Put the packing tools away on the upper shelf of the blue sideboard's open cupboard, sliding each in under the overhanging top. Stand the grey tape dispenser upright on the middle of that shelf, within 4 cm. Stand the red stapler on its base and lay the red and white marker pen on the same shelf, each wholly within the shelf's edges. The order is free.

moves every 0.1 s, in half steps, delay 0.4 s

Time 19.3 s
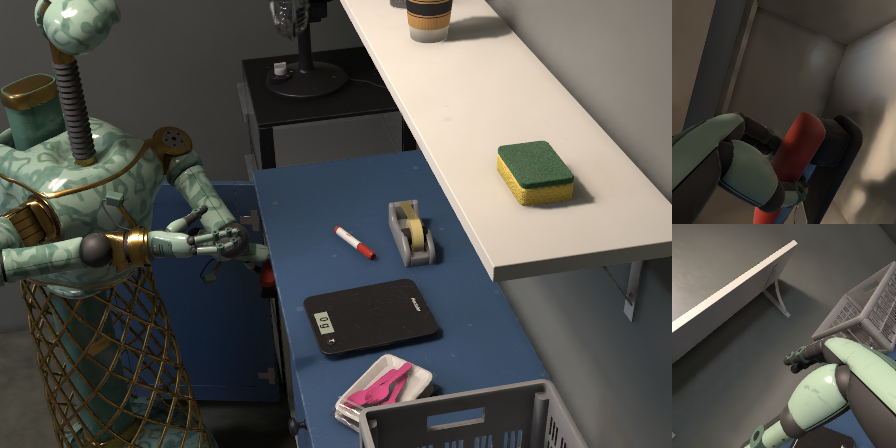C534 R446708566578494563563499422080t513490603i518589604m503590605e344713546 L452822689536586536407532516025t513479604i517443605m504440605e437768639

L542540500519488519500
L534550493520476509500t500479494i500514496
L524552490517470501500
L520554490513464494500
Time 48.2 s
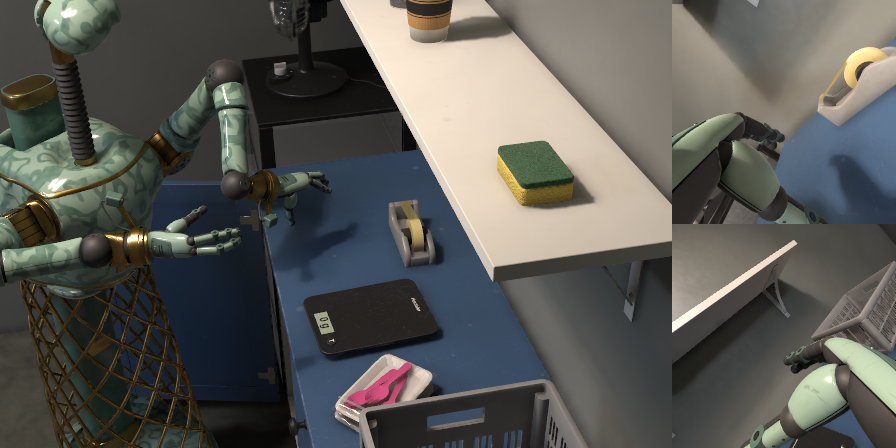C534 R446708566578494563563499422080t513490603i518589604m503590605e344713546 L483750646528589536424544452081t513511603i518412605m503411605e441687662

L601478480497528511500
L599506488498528508500
L591532495498526508500
L570546503500518507500
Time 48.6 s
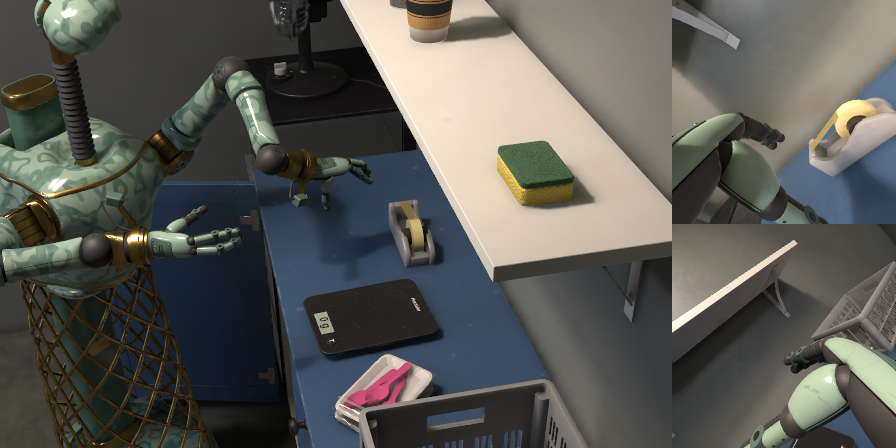C534 R446708566578494563563499422080t513490603i518589604m503590605e344713546 L503741640526592529413536466081t513511603i518412605m503411605e445690667

L546546507500512504500
L522530505
hold
hold
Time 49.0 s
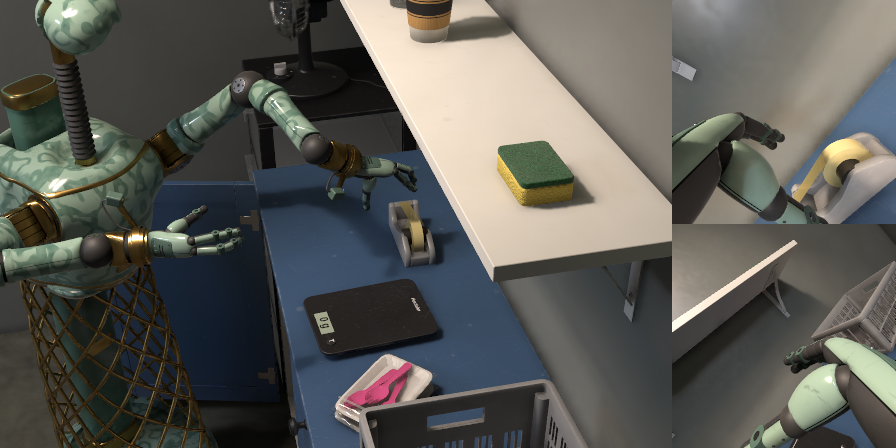C534 R446708566578494563563499422080t513490603i518589604m503590605e344713546 L522746638523594524406528481081t513511603i518412605m503411605e453699666

hold
hold
hold
hold
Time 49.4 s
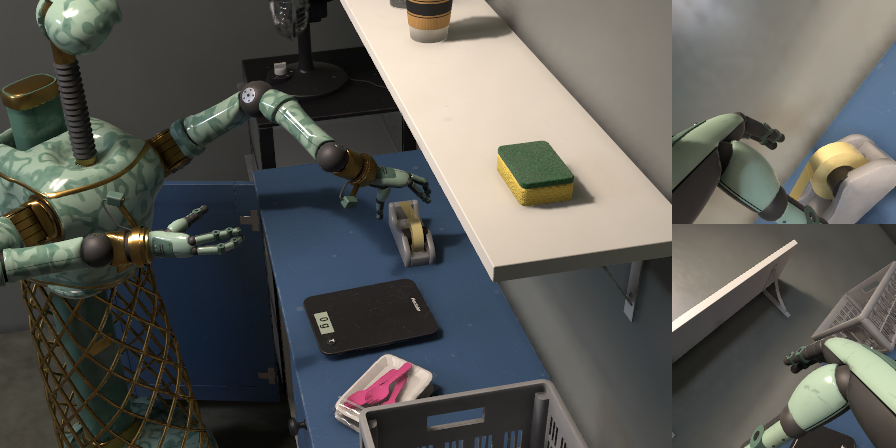C534 R446708566578494563563499422080t513490603i518589604m503590605e344713546 L525750639523594523405528483081t513511603i518412605m503411605e454701666

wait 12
L503522505
L511546510
L515560512501500502500
L514564515
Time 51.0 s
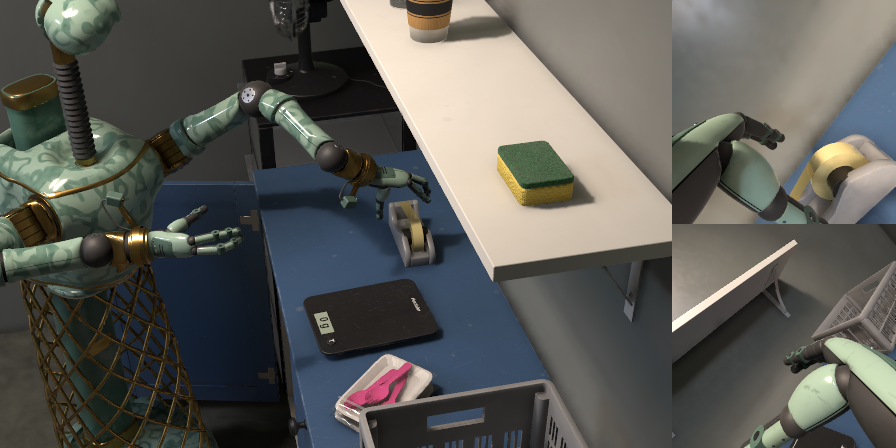C534 R446708566578494563563499422080t513490603i518589604m503590605e344713546 L525750639524594523405528483081t513511603i518412605m503411605e454701666

L509560515501502502500
L506548513501502502500
L502532511
L498518508
